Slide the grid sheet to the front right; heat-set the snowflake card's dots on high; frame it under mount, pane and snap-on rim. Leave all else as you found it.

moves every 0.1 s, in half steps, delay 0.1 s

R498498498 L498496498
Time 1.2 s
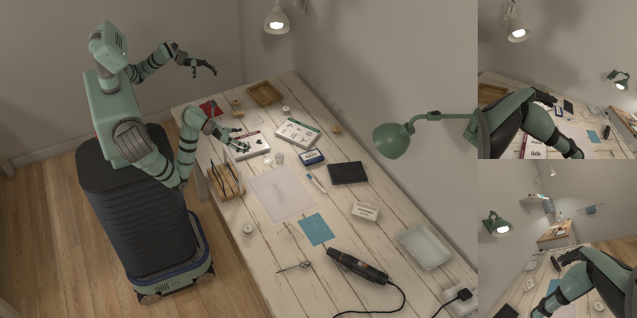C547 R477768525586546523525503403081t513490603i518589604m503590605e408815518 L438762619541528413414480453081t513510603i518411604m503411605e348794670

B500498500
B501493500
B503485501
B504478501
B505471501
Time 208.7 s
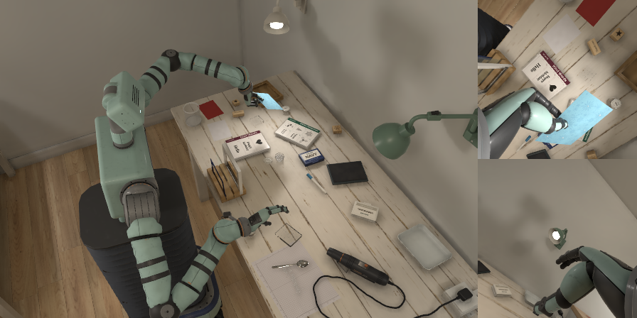C547 R501794461570564533564424512073t513497604i518582605m503582606e410796388 L497804627579551534541414531000t512466605i514455606m505462554e404745633

B502568480
B502565481
B502562482
B502559483
B501555484
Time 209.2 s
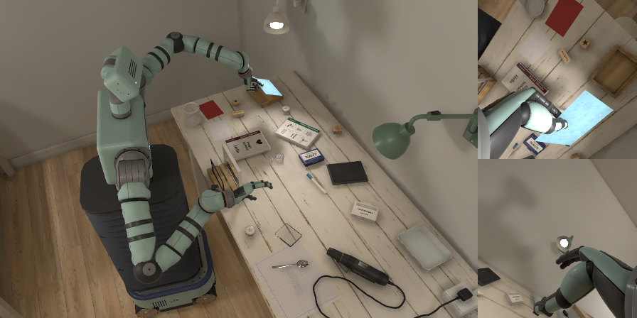C547 R490794487572564527565424507073t513497604i518582605m503582606e394796420 L498804653582551528543414528000t512466605i514455606m505462554e406745665

B501550485
B501546486
B501542488
B501536490
B501530491
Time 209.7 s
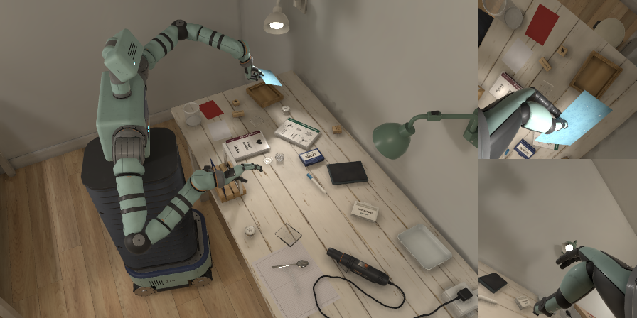C547 R483794506573564523565424504073t513497604i518582605m503582606e384796443 L500804671583551524545414526000t512466605i514455606m505462554e409745687

B501524493
B500519495
B500513496
hold
hold
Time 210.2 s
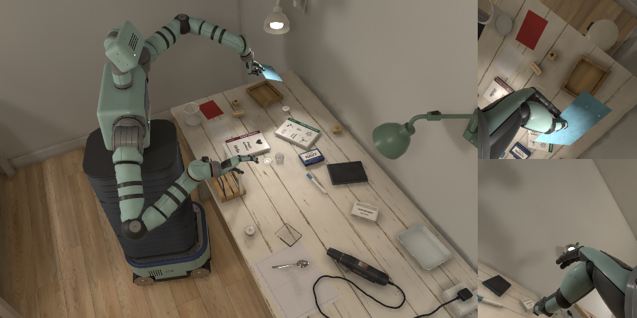C547 R481794515574564522565424502073t513497604i518582605m503582606e381796452 L501804679583551522545414525000t512466605i514455606m505462554e410745695

hold
hold
hold
hold
L496516514
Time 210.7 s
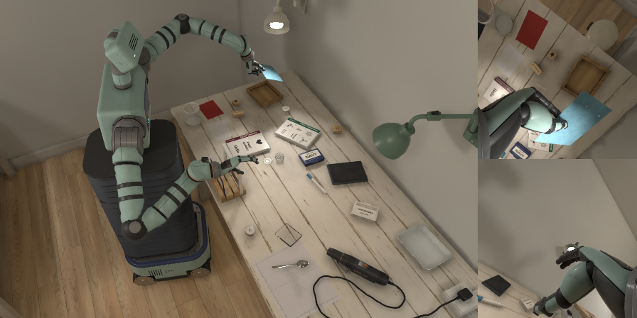C547 R481794514574564522565424502073t513497604i518582605m503582606e381796452 L501804678583551522545414525000t512466605i514455606m505462554e410745695

L493536524
L489550534
L485560541
L478566549500498498500
L476566553
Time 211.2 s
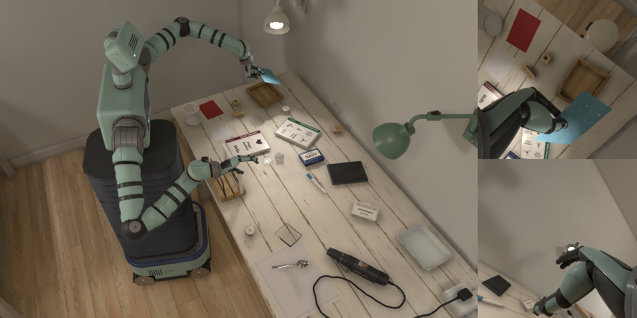C547 R481794514574564522565424502073t513497604i518582605m503582606e381796452 L499817687583551522545414525000t512466605i514455606m505462554e407752697

L478560545500498500500
L485554536500496500500
L495548524
L502542512
L504530504
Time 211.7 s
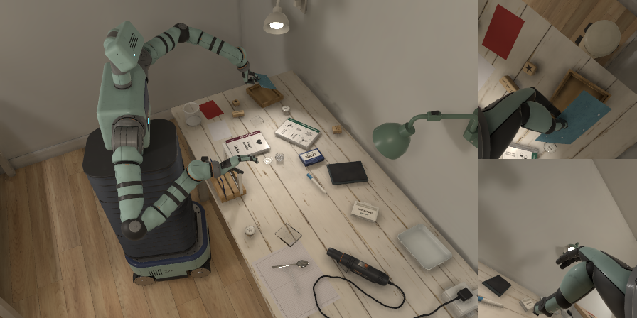C547 R481794514574564522565424502073t513497604i518582605m503582606e381796452 L496834697583550524544414526000t512466605i514455606m505462554e406761697

L502518502
L500506500
L498500500
hold
hold
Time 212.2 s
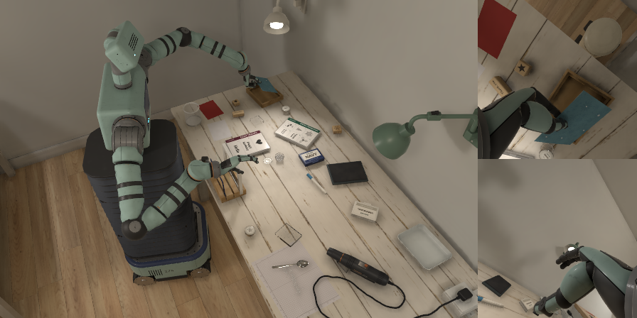C547 R481794514574564522565424502073t513497604i518582605m503582606e381796452 L497838698583550524544414526000t512466605i514455606m505462554e407763697

L502502498498494502500
L504510498494488504500
L504514498492486504500
L504516498492484502500
L502520498494488502500e517510485
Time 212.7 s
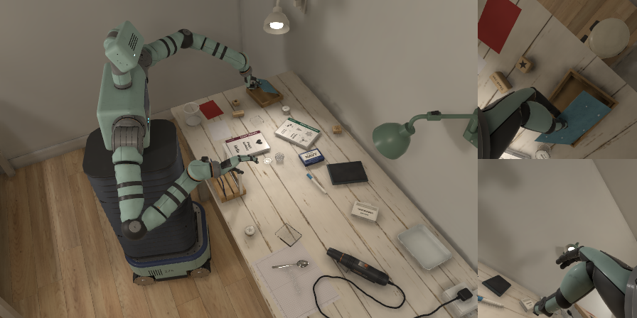C547 R481794514574564522565424502073t513497604i518582605m503582606e381796452 L498841698580553529544417534000t512466605i514455606m505462554e410766694

L500520500
L500518500500498500500
L498518500
L496514500
L498506500
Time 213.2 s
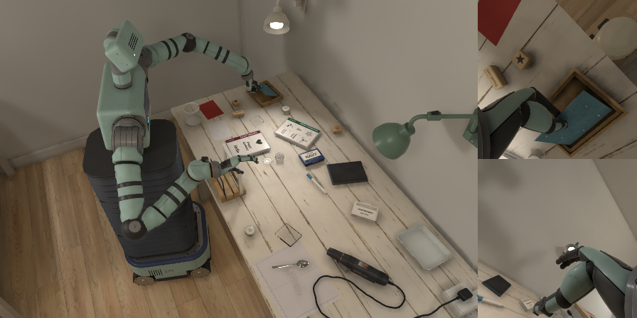C547 R481794514574564522565424502073t513497604i518582605m503582606e381796452 L498847698578555531543418538000t512466605i514455606m505462554e412769692

hold
L498498498
hold
hold
hold
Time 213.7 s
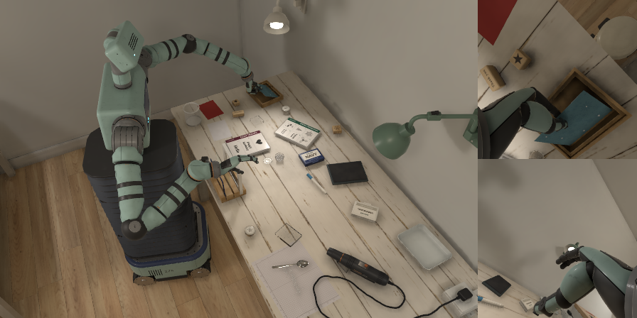C547 R481794514574564522565424502073t513497604i518582605m503582606e381796452 L498848698578555531543418538000t512466605i514455606m505462554e412769691

Lt501495498i501505498m500501502
Lt501502499i500498499m500501505
Lt500507499i499493499m500501507
Lt500508500i499492500m500501504
Lm500501503
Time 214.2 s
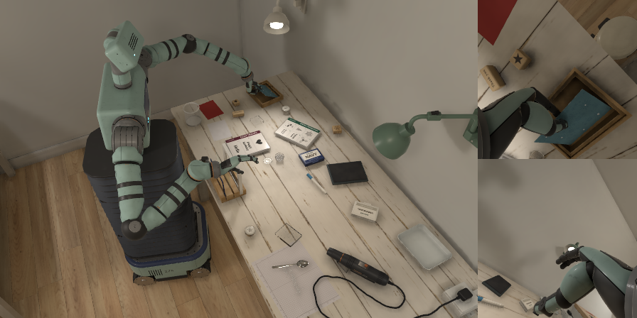C547 R481794514574564522565424502073t513497604i518582605m503582606e381796452 L498848698578555531543418538000t513470604i513452605m505464560e412769691

Lm500500502
Li500499500
hold
L492496498
L484494493
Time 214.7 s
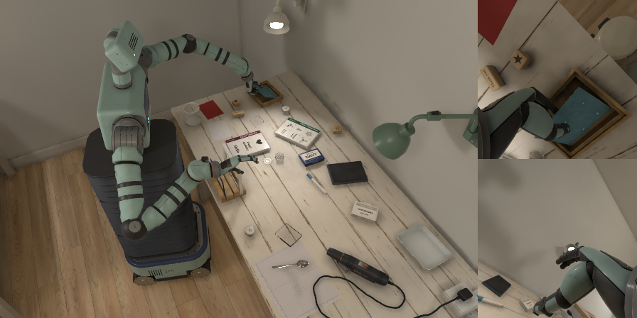C547 R481794514574564522565424502073t513497604i518582605m503582606e381796452 L498848698578555531543418538006t512474604i513447605m505464562e412769692

L478492489
L474492485
L472492485
L472492485
L472488485
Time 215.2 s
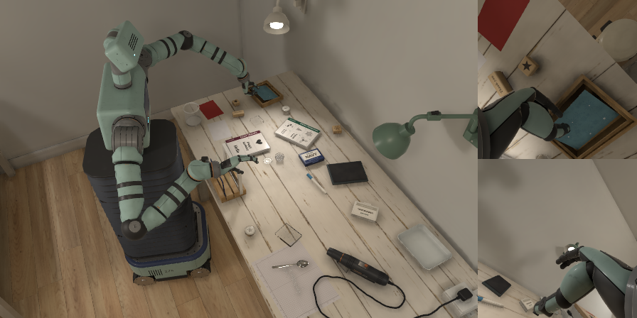C547 R481794514574564522565424502073t513497604i518582605m503582606e381796452 L492847694578554531542418537006t512474604i513447605m505464562e407765696

L473484483
L474474485
L476468487
L480472489
L486478492
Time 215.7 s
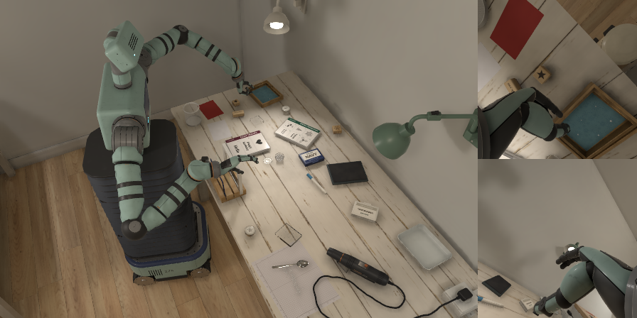C547 R481794514574564522565424502073t513497604i518582605m503582606e381796452 L485841690578554531542418537006t512474604i513447605m505464562e403759700

L492486496
hold
hold
hold
hold
B497500498
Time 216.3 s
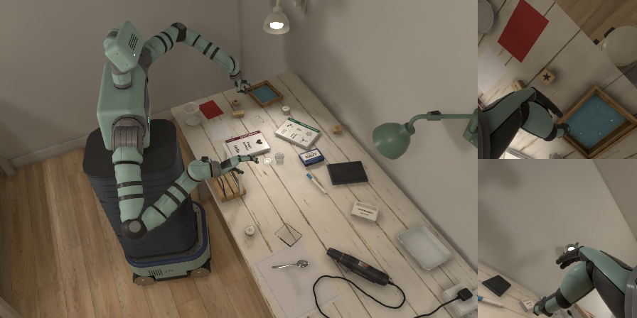C547 R481794514574564522565424502073t513497604i518582605m503582606e381796452 L484840690578555531543418538006t512474604i513447605m505464562e402758700

B488498492
B475496485
B462495478
B452494472
B445493467
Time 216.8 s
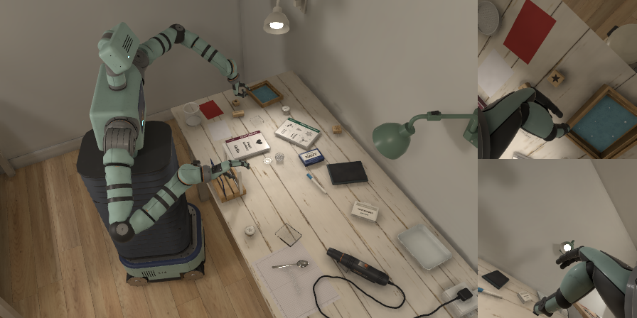C547 R465794504575564518566424499073t513497604i518582605m503582606e356796447 L478840680579555527545418535006t512474604i513447605m505464562e394758694

B440492464
B440492464
B443492466
B448493469
B456494474
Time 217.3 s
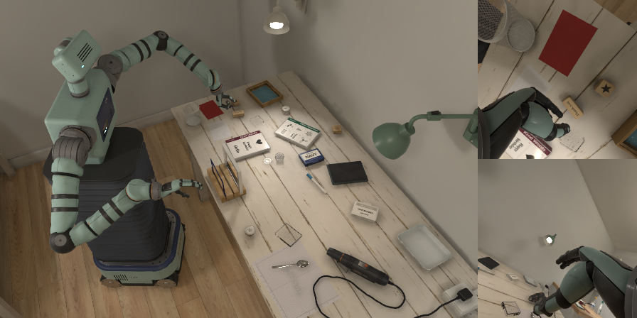C547 R422794483577564508564424490073t513497604i518582605m503582606e309796441 L458839655582554516549418529006t512474604i513447605m505464562e379759680

B466496480
B479497487
hold
hold
hold
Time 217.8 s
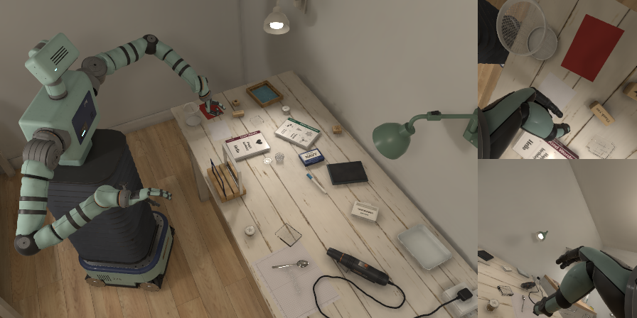C547 R404794477577564504563424486073t513497604i518582605m503582606e294796441 L450839647583554512550417526006t512474604i513447605m505464562e374759677

hold
hold
hold
hold
hold
